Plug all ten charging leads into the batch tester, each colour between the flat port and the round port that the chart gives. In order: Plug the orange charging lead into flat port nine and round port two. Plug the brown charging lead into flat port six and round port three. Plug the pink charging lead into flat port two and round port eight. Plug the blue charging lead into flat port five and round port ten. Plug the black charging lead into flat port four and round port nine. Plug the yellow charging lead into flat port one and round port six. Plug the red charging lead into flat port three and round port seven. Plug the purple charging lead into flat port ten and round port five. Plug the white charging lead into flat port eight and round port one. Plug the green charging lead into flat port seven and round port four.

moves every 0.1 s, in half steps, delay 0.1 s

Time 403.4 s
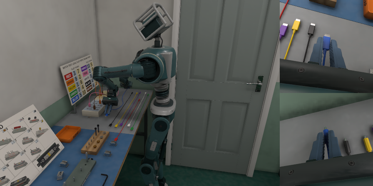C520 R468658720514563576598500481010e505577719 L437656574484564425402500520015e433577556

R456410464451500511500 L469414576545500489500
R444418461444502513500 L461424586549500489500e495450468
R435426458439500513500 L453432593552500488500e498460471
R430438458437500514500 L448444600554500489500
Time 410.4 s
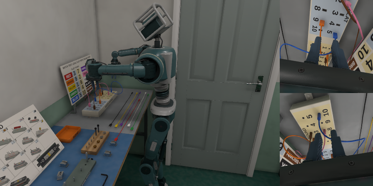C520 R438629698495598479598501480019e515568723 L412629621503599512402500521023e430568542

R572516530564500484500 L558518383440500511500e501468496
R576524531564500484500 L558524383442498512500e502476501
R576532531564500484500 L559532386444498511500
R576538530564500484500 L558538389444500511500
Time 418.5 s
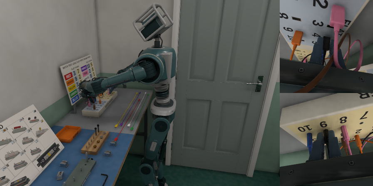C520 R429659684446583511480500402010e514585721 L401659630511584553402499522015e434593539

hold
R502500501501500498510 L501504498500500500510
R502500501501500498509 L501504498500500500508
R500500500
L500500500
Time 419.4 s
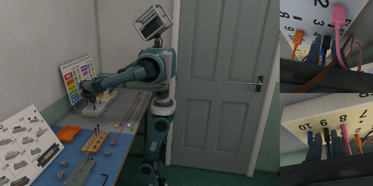C520 R429657684447584511480500402019e514584721 L401657629511584553402499522023e434593539

R500426500 L500434500498500499500
R504410501506496496500 L502418494494500500500e487450489
R511408504516490491500 L507410488489500502500e486434486
R521422508527482485500 L518420475476500506500
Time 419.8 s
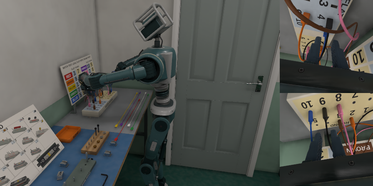C520 R429639685448584513482504402019e517579723 L402641628511586550402500522023e432585536

R531440514535476477500 L529436458465500508500
R542462518541472471500e487474499 L540458440453500510500
R551480524548468465500 L549478423444500511500
R560494528549466461500 L560494412442500512500
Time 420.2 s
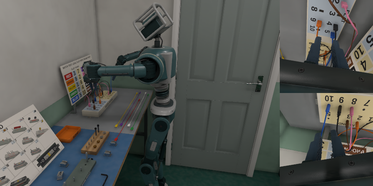C520 R439627689461586532509538408019e515572723 L411629615504598518402500521023e430566534

R568502529546464458500 L565504403442500512508e504446501
R574508531542466452500 L569512400444500513500
R577514534541468449526 L570518403446500511523
R578522532537468448500 L569524404449500510500
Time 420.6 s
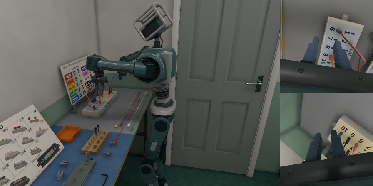C520 R453628695477583551543556429021e515571723 L424630597496598481402500521035e430558534

R579528533534470445500 L569528404450500508500
R579534533531472441500 L568534406450500508500e500504532
R578540530528472440500 L567540410449500510500
R573546528524476438500e484512496 L563548415451500511500
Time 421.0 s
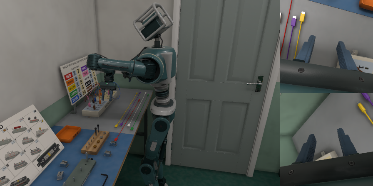C520 R470635703496573568579545457045e516573723 L439636576488584447402500521046e430557539

R569554527522478438500 L561556421453500510500
R558562522516482446500 L550564431460498508500
R550570519511488455500 L542568446470498506500
R539570515508492469500 L532564461480500503500
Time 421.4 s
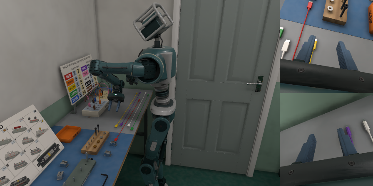C520 R484648709513559580596511476045e512577722 L451649560484561422402500520046e431567549

R526562510505496482500 L521556474489500502500
R516546504501498492500 L512542485
R508530501 L507526494
R504516501 L503512499
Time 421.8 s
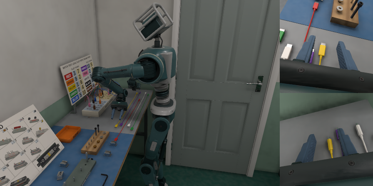C520 R490660711517554582598499480045e508584720 L455659555483554418402500520046e433579554

hold
R500500500
hold
L500500500
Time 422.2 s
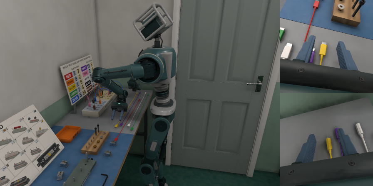C520 R490661711517555582598500480045e508585719 L455660555483555418402500520046e433580554

hold
hold
hold
hold
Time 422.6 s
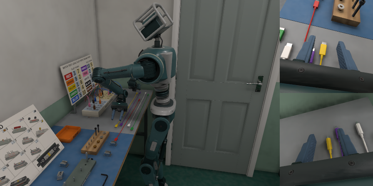C520 R490661711517555582598500480045e508585719 L455660555483555418402500520046e433580554

hold
hold
hold
R500504500500500500485 L499504497500500500483
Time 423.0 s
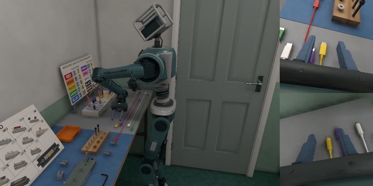C520 R490661711517555582598500480045e508585719 L455660555483555418402500520046e433580554

R500506500500500500472 L500510496500502500475
R498510499 L498518493
R498514499 L498524493
R500518500 L497528490
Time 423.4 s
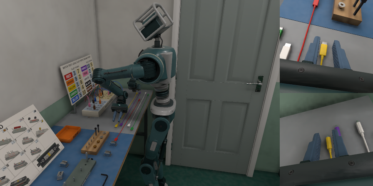C520 R490663711517555582598500479020e507585719 L455663553482555418402500521022e433582553

R500520500500498500500e488506493 L499530491500502500500e504516506
R500522500 L498526493
R498524499 L499522497
R498522499 L501516498
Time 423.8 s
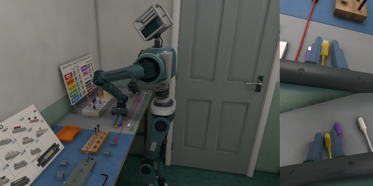C520 R490667711517555582598500480017e505587718 L455669552482555418402500522021e434585554

R498518499 L499508502
R500514500 L500504506
R500512500 L500502511
R500508500 L501502515
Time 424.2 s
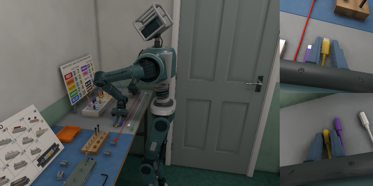C520 R489671710517555582598500480017e504590716 L455671552481554418402500522021e434587554

R500506500 L502502516
L502504511
L502506507
R500506500497500501483 L502506507502500501479
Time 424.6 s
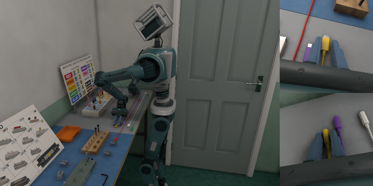C520 R489671710517554583598500480017e503590716 L455671554481554418403500522021e435588556

hold
hold
hold
hold
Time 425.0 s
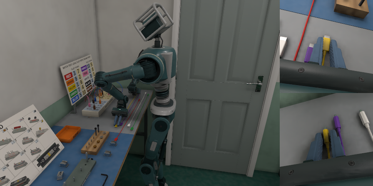C520 R489671710517554583598500480017e503590716 L455671554481553418403501523015e435588556

R497506501
hold
hold
R495506502499498502500
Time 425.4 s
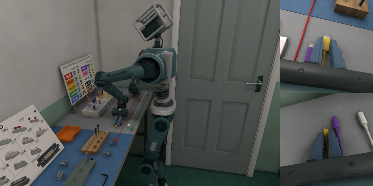C520 R490671710517554582598499480010e504590716 L455671554481553418403500523015e435588556

hold
hold
R492492499 L498492510
R490474494495500502500 L496476516504500500500
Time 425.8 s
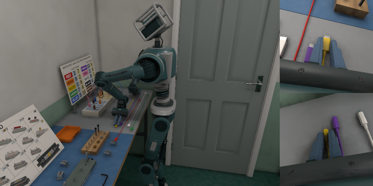C520 R490671710517554583598500480010e504590716 L455671554481554418403500523015e435588556

R486448486490500503500 L492448516509498499500
R480426475486500503500 L488428521514500497500
R467412464476500506500 L475414531524500494500e480412462
R455406457466500506500 L465406540533500491500
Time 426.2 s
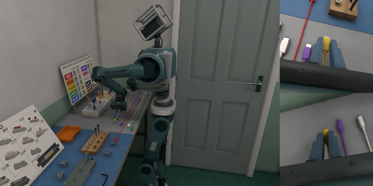C520 R486658706515562577598500481010e507584719 L453658559482562423403500523015e432579553

R443410448458500509500 L452406548543500489500
R432416442453500510500 L441416552546500488500
R421426439451500511500 L428426558549500489500
R411436436451500511500 L420434563552500488500
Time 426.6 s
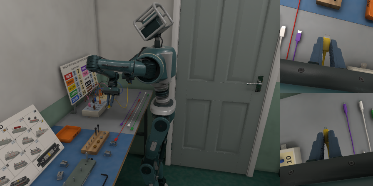C520 R472639694510584553598500481010e512573722 L441639570488584448402500522015e430559537

R403444430448500512500e472472494 L411444569554500487500
R399454429446500513500e469480492 L407456569554500487500
R395466427441500514500e468494490 L402468569558500488500
R393476428439500513500e466506489 L402480569561500487500
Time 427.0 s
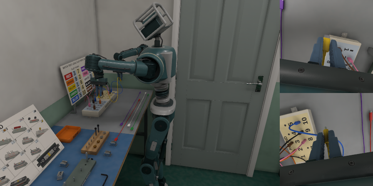C520 R451627678503599515598500481010e507567721 L421627585497599487402500522015e432554521

R396492430437500514500e472516489 L408496567564500484500
R403510435436500516500 L416514562564500484500e502562479
R421532448441502514500e490524494 L432536549558500488500e501570487
R444554461451502511500e490550492 L451556537547500490500e503576497
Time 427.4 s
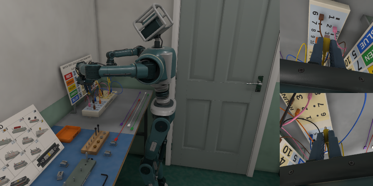C520 R429626663494594468598500481010e500570718 L401627598508594534402500522015e433564515

R464576476467502509500 L472578521531498493500e506574502
R484594487479500505500 L489592513519498495500e506568507
R494588498 L497588507e503548514
R500578500 L501574503
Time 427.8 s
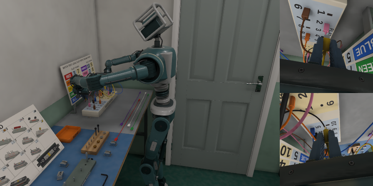C520 R422642658489584446598500480010e498581716 L395643602512584553402500521015e434580515

R502556501 L502552501
R504538501 L502536501
R502518501 L502518501
hold
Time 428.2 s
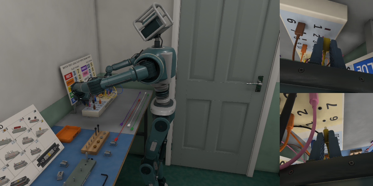C520 R423653658489584447598500480010e497586714 L395653603512584553402500521015e434586517

hold
hold
hold
hold
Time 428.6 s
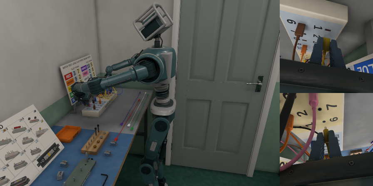C520 R423653658489584447598500480010e497587714 L395654603512584553402500521015e434586518

hold
hold
R500506500 L501504498
R497512501 L501508498
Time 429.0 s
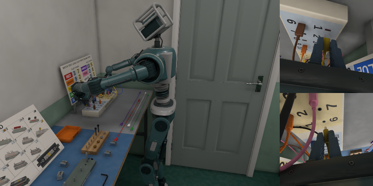C520 R423653658489584447598500480010e497587714 L395654602512584553402500521015e434587518

R497514501 L500512500
R497512501 L500512500
R499512502 L500512500
R500514500 L498512499
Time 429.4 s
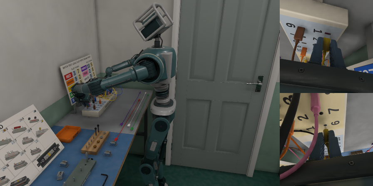C520 R422656658489584447598500480010e496588713 L396656602512584553402500521015e435588518

R500516500 L498516499
R499520502 L499522497
R500530504 L500532496
R500538504 L500540496
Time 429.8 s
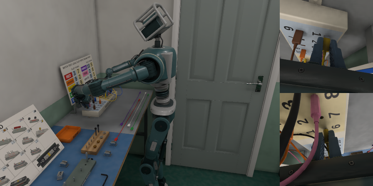C520 R422658658489584446598501480010e496589713 L395658602511583554402499521015e435589519

R500534506 L500540496
R500530506 L500530496
R500518504 L500518496
R499506502 L501506498
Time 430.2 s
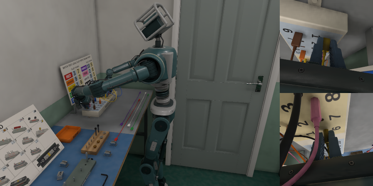C520 R422659658488583445598501481010e496590712 L395659602511583555402499521015e435591519

R499502502 L501502498
hold
R499502502
hold
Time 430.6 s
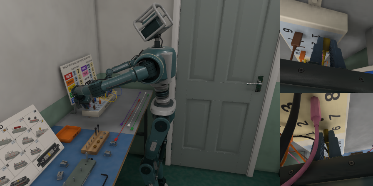C520 R422659658489584446598500480010e496590713 L395659602511584554402500521015e435590519

hold
hold
hold
R499502502500500500510 L501502498500502500510
R499502502500500500509 L501502498500502500508
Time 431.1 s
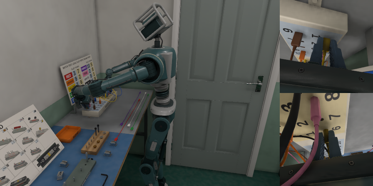C520 R422659658489584446598500480010e496590712 L395659602511584554402500521015e435590519

hold
hold
R501494498 L499492502
R501484498e499486504 L499480502
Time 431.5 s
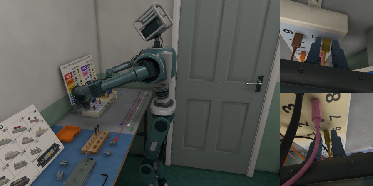C520 R422659658489584446598500480019e496590713 L395659602512584553402500522023e435590519

R500468500 L500458500e493468491
R500450500 L501434498e494460483
R502432501503500499500 L505416493494500500500e495450481
R506418500505500498500 L510406485486500503500e495440479
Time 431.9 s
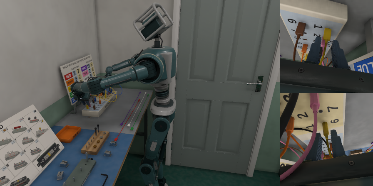C520 R422650658489584447598500480019e497584715 L396648602512584553402500522023e434582515

R514418503512500496500 L521414467476500506500e495428479
R524426505524500494500 L535432449462500509500
R538442506536500490500 L547454428453500512500
R555460508546502488500 L559476409446500511500
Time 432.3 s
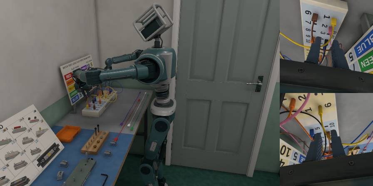C520 R426633659492591459598500480019e498575717 L401631593506594533402499522023e434566510

R573480511551500485500e494454500 L568494397444500513500
R586494512555500485500e489464496 L572502393446500511500
R594506513557500486512e485476490 L574510391449500510505
R602514514558500484500 L575516390451500511500
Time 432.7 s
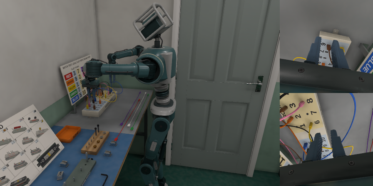C520 R440629661499600493598499480019e497568717 L415629574498600498402499522023e437558505

R605520513557502486524 L573520393453500510523
R603528512555500485500e456502475 L573524395454500508500
R602534509553500484500e437494457 L573528395454500508500
R600540508554500487500e419484439 L572534397453500510500
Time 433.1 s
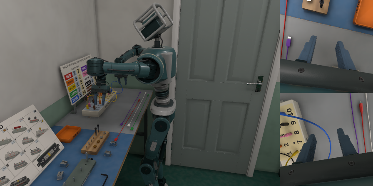C520 R463633665508593535598499479046e490567713 L431633551491593463402499522045e439555501

R593546510553500486500e410498418 L571540401451500509500
R586552510550502487500 L569546404451500509500
R574560507543502489500e428556408 L564554413456500509500
R561566504533502491500e446560417 L557564425463500507500
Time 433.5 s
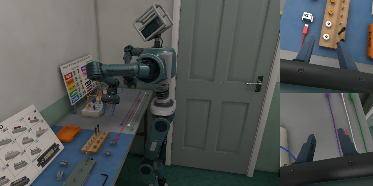C520 R486644668516568572598500478046e469572692 L449642526484570430403500522046e436566506

R546564503524502494500e471566442 L545568438472498506500
R533558502512500496500 L534564455483500504500
R521546502505500498500 L523552473491500501500
R511532500 L514540486
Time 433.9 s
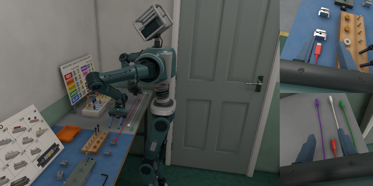C520 R494656669518555581598500478046e465582683 L457655515481556419403500522046e435578510

R503518499500500500500 L504524495
hold
hold
R500500500
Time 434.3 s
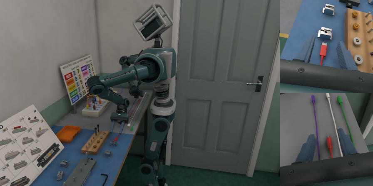C520 R496661669518554582598500478046e465586681 L459660513482554418403500522046e435583511

hold
R500502500500500500477 L500502500500500500481
R500506500 L500508500
R500514500500500500475 L500516500500500500476
R499522502 L500522500500502500500
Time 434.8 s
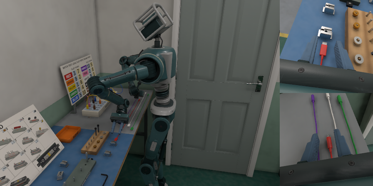C520 R496662668518554582598500478027e466587681 L459662513482554418402500522031e435583512

R499528502 L500526500
R500532500 L500530500
R500530500 L500530500
R499526502500498500500 L500526500
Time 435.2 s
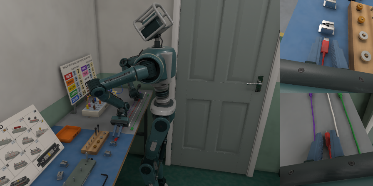C520 R496669669519554582598500478016e466592680 L459668513481554418403500523021e436588514

R499518502 L500520500502502501500
R501512498 L499512502e498504510
R501506498 L499506502500500500500
hold
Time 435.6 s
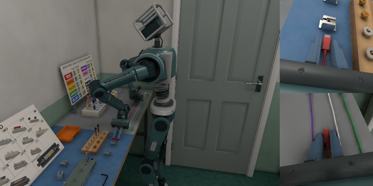C520 R496671669518554583598500479016e467593679 L459671513480554418403500524021e436589515

R500506500497500501484 L500506500502500501479
hold
hold
R496506500
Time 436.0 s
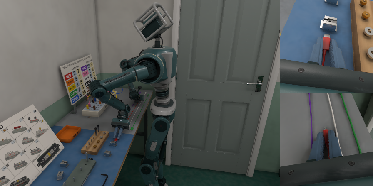C520 R496671669518554583598500479010e467593679 L460671513480553418403500524015e436590516

hold
hold
R494496498 L493492506504500500500
R491480496497502503500 L492476514
R487456495497502507500 L491448524507500498500
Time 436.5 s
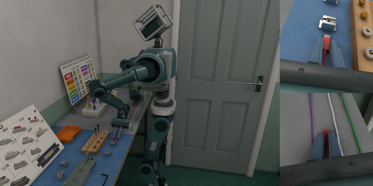C520 R495670668518554582598500479010e466593679 L459669514480555419403500524015e436589515

R484440492495502513500 L488428536514500497500
R475424488493506523500 L482416551521500495500
R464412488490510532500 L472412566528500494500
R450410491483512543500 L463416580535500492500
